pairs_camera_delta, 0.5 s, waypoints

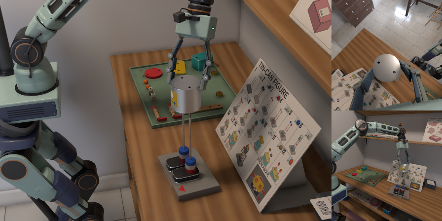R 58 -82 1372, -16 97 17, -90 -22 38, 84. Base. Camera 1012, -4 -84 -54

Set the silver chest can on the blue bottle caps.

position x=+4 y=+94 z=+61 grip=-10 | base forward=+0 left=+0 turn_left=+0.0
